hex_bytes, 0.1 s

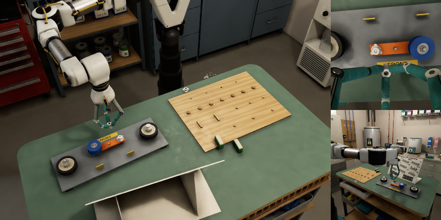R -241 945 815, 0 100 1, -99 0 10, 11, tips 0 -11 199, 10 6 199, -12 6 199. Base. Camera 1066, -2 73 68, 100 2 0

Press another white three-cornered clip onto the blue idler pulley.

89F89B7FC7FF7FC811FFF800800800800800800800800800800800800
